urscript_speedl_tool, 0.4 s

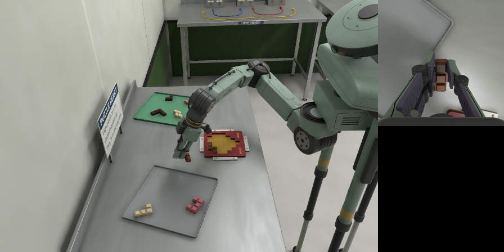R -77 776 927, -40 91 2, -24 -13 96, 18. Base. Camera 1712, -3 58 82, 100 5 0

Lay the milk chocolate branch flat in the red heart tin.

speedl(in_tool([-0.176, 0.098, -0.061, -0.13, -0.01, 1.66]), a=5)
rq_move(222)
set_base([0.000, 0.000, 0.000])
